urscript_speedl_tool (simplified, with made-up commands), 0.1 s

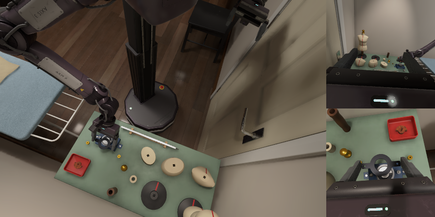R -221 794 152, -23 79 -56, -92 0 39, 95. L 326 402 495, -45 7 -89, -89 -10 44, 110. Base. Camera 886, 7 92 39, 100 -8 0

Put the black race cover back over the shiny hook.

right: speedl(in_tool([-0.076, 0.023, -0.011, 0.04, 0.02, -0.11]), a=5)
right: rq_move(49)
left: speedl(in_tool([0.000, 0.000, 0.000, 0.00, 0.00, 0.00]), a=5)
left: rq_move(0)
set_base([0.000, 0.000, 0.00])
